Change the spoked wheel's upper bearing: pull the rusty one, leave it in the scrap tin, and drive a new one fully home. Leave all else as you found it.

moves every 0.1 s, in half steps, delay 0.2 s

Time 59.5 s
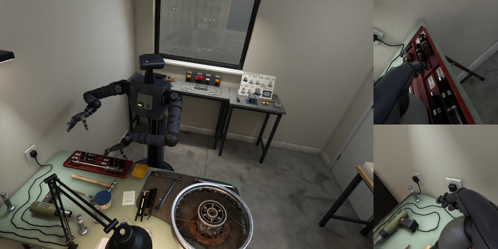C533 R340717533518557420402500478096t515488623i521606624m504606625r487607622l472604602e316712644 L398780539497598479599501486096t515532611i521375612m504375613r487375609l470379588e498713522

L500500500
hold
L500504500
L500508500
L501512502
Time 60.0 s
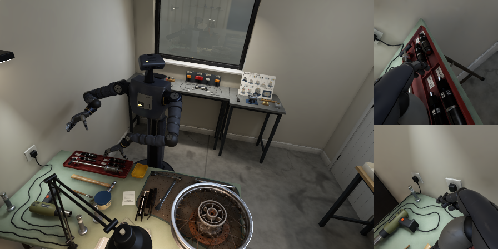C533 R340717533518557420402500478096t515488623i521606624m504606625r487607622l472604602e316712644 L398780539496598479599501486096t515532611i521375612m504375613r487375609l470379588e498714522

L501518502
L502524499
L502526499499502498500
L500524500
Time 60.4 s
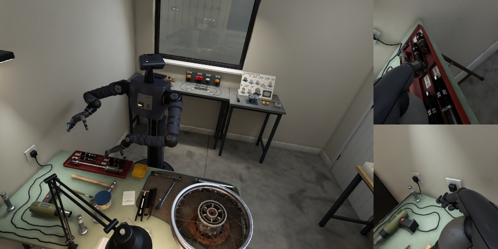C533 R340717533518557420402500478096t515488623i521606624m504606625r487607622l472604602e316712644 L398783540497598479599501486096t515532611i521375612m504375613r487375609l470379588e498715523

L500522500500500500500
L500516500
L500508500
L500504500
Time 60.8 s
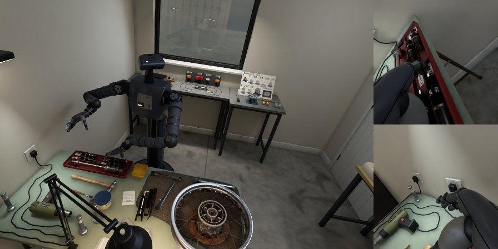C533 R339717533518557420402500478096t515488623i521606624m504606625r487607622l472604602e316712644 L398789539497598479599500485096t515532611i521375612m504375613r487375609l470379588e497718525

hold
hold
Lt500496503i500506504m500504503r500504503l501503503
Lt500490507i500513509m500512509r500512509l502510509
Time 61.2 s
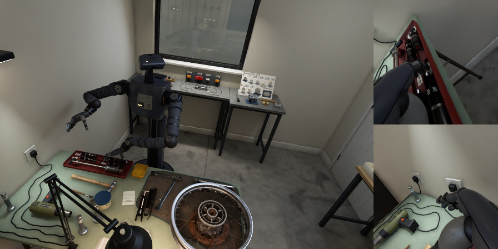C533 R340717533518557420402500478096t515488623i521606624m504606625r487607622l472604602e316712644 L398790539497598479599500485096t515532611i521375612m504375613r487375609l470379588e497718525

Lt500490507
Lt500498501i500499499m500498498r500504503l501503503
Lt501498500i500500498
Lt501497501i499504501m500499498r500499499l500499500
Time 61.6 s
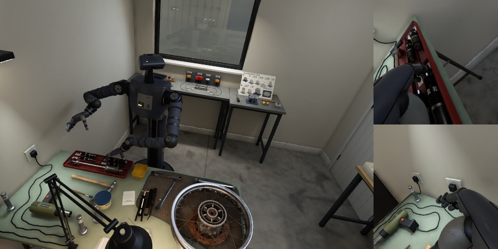C533 R340717533518557420402500478096t515488623i521606624m504606625r487607622l472604602e316712644 L398789540497598479599500485096t515528615i521382617m504385621r487385617l472388596e497718525

Lt500493503i499506503r500503502l500504503
Lt499493504i499507504
Lt499493503
Lt500492503i500508504m500502501r500502501l500501501
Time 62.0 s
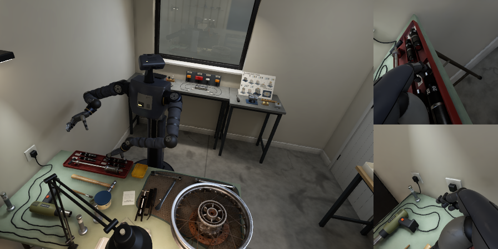C533 R340717533518557420402500478096t515488623i521606624m504606625r487607622l472604602e316712644 L398789539497598479599500485096t515525616i521381616m504382617r487385617l472388597e497719525

Lt501491504i500509504l500501501
Lt500491504i500511505m500503502
L501498502t500491503i500513505m500504502r500502501l500502501
L500494500t499490504i500513506m500505502l500502501
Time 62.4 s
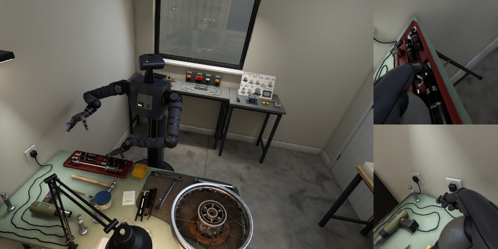C533 R340717533518557420402500478096t515488623i521606624m504606625r487607622l472604602e316712644 L398789539497598479599500485096t515522617i521381617m504383618r487387619l472390598e497718525

L500488500t500489504i499514505
L500480500t500485505i498511504m501504501r500501501l500501501
L499472498t501485505i498507503m501504502r500502501l500501501
L500464500t500484504i498508503
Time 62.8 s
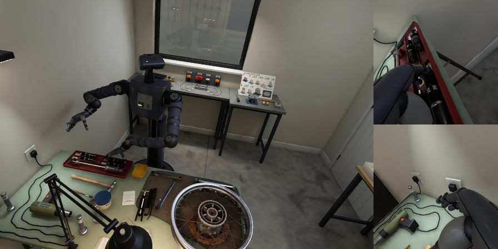C533 R339717533518557420402500478096t515488623i521606624m504606625r487607622l472604602e316712644 L398788540497598479599500485096t515518619i523390621m503386620r487389619l472392600e497718525

L500456500t500484504i498512504m501505502r500502501l500502501
L500452500t499483503i497516505m502507502r500502501l500502502
L500456500i497514505r500502501
L501462502t499487503i498512505m502506502
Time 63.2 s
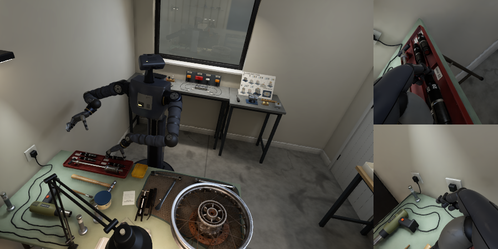C533 R339717533518557420402500478096t515488623i521606624m504606625r487607622l472604602e316712644 L398780539497598479599500485096t515514621i523387620m503387621r488391621l472394601e498715523

L500472500t499492502i498511504m502505501
L500482500t499496501i497510503m502504501
Lt500498500i497508503m502502501
Lt500500499i497507503
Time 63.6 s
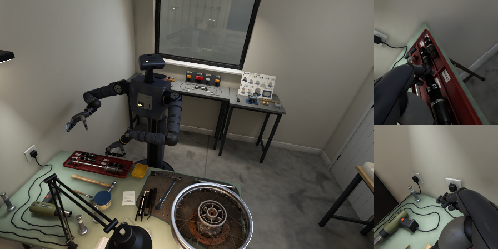C533 R339717533518557420402500478096t515488623i521606624m504606625r487607622l472604602e316712644 L398773539497598479599500485096t515514621i524387621m503387621r488393621l472395602e498710521

Lt499501499i498506502m502501500
Lt499502499m502500500
L500498500t499499501i498506502
L504498494t499493502i497508503m502500500
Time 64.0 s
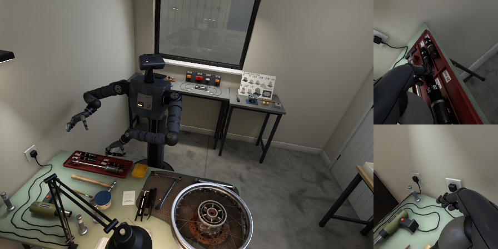C533 R339717533518557420402500478096t515488623i521606624m504606625r487607622l472604602e316712644 L398772539497598479599500485096t515517620i523388621m503388622r488393621l472395602e498710521

L511498488500498500500t500486504i497510503m502502500
L522498476500496500500t500486503i497512503e522486495
L530498465500494500500t500487503i497514504m502505501r500501500l500501501
L538498456500494500500i497515505
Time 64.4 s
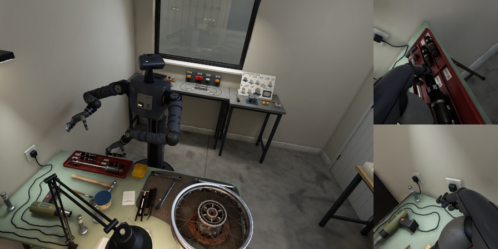C533 R339717533518557420402500478096t515488623i521606624m504606625r487607622l472604602e316712644 L399772538497598479599500486096t515515621i524387621m503388622r488393621l472395602e499710521

L542498450500492500500t499490502i497515505
L545498445500492500500
L547498444500492500500
L547498444500492500500
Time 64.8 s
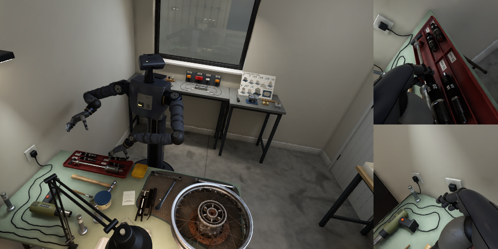C533 R340717533518557420403500478096t515488623i521606624m504606625r487607622l472604602e316712644 L408772527499598479600500492096t515514621i524387620m503387622r488394621l472396603e508706520

L546498447500492500500
L546498447500492500500e537474503
L545500445500492500500
L545500445500492500500
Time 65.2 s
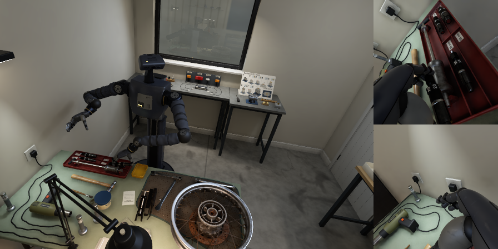C533 R340717533518557420403500478096t515488623i521606624m504606625r487607622l472604602e316712644 L418772515500598479600500498096t515514621i524387620m503387622r488394621l472396603e518702521

L546498447500492500500
L546496447500492500500
L545498445500492500500t498490502i497516505
L544502448500492500500
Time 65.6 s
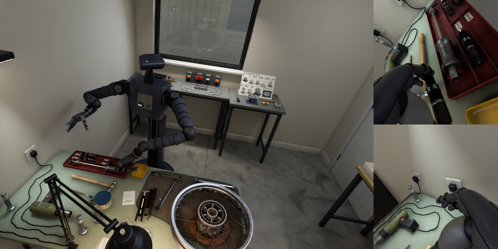C533 R340717533518557420402500478096t515488623i521606624m504606625r487607622l472604602e316712644 L428772503501598479600500504096t515514621i524387620m503387622r488394621l472396603e526697522

L539506453500492500500
L530516465500494500500
L522526476
L513536487497498499500
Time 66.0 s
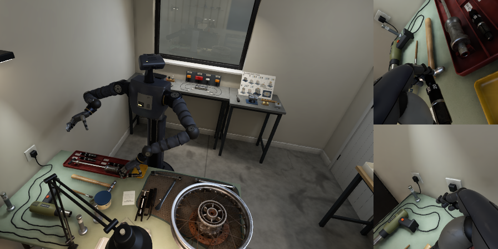C533 R340717533518557420402500478096t515488623i521606624m504606625r487607622l472604602e316712644 L438773491502598480600500510096t514514621i523387620m503387622r488394621l472396603e531695523

L504542494e489516499
L502542499500500500500
L498538501t500491502i497517505
L498530501
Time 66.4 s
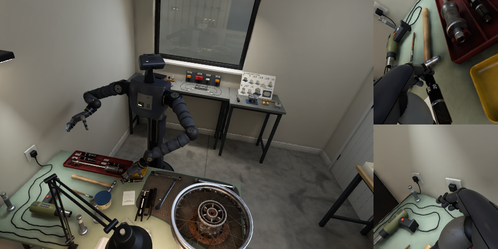C533 R340717533518557420402500478096t515488623i521606624m504606625r487607622l472604602e316712644 L440782489503598479599500511096t514514621i523387620m503387622r488394621l472396603e530697524

L501524502
L501518502
L500512500
L500506500
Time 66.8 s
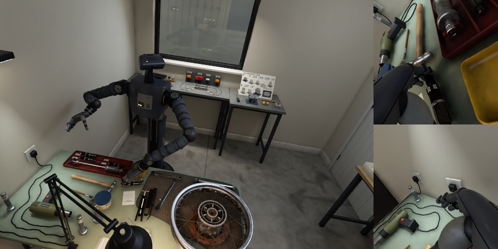C533 R340717533518557420402500478096t515488623i521606624m504606625r487607622l472604602e316712644 L440789489503598479599499511096t515514621i523387621m503388622r488394621l472396603e528701524

L501506502
hold
hold
Lt499493502i498513505m502504501
L502502499t500498501i499504502m501501501
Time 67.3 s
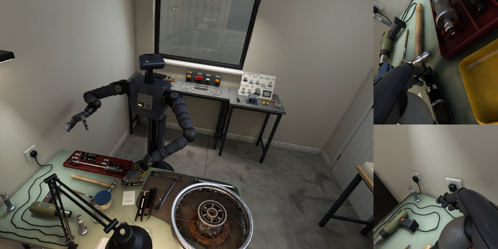C533 R340717533518557420402500478096t515488623i521606624m504606625r487607622l472604602e316712644 L440789489502598479599500511096t515515621i523387621m503388622r488394621l472396603e527702524

Lt500501500i500499500m500499500r500499500
Lt500501498i500498498m500498498r500497499l500498499
Lt500502498i499497497m500497497r500496499l500496497
L500502500t500504498i499496497m500495497r500495498
L501496502t501511495i498489491m501489492r500484489l500487490
